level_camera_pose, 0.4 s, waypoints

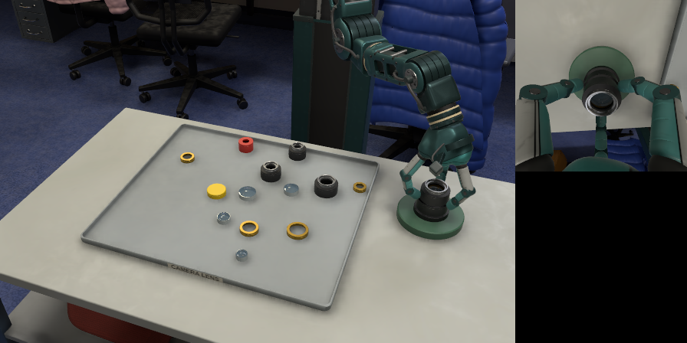R 337 691 841, 0 100 0, -55 0 83, 59, tips 0 -39 149, 32 19 146, -32 19 145. Base. Camera 755, -1 60 80, 100 1 0
R584673460500600500445500583059t500500500i500500500m500500500 B500500500

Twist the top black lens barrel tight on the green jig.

R584673460499600500402499517061t500500498i500500499m499501500
